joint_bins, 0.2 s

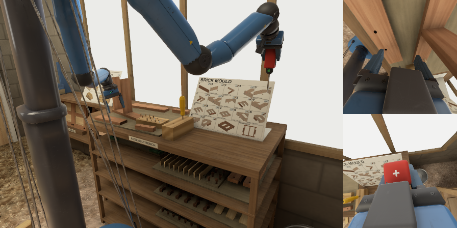R joints 18 33 91 23 -84 -27, 719 -338 391, 68 18 -71, 25 -97 0, 46. L joints 48 4 88 15 -96 32, 363 446 87, 13 -23 -96, 97 -18 17, 85. Torso joints 827. Base. Camera -261 -782 455, 63 72 -30, 74 -67 -3

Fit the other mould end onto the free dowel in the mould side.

128 128 127 128 129 128 99 148 139 112 131 113 161 232 128 128 128 128
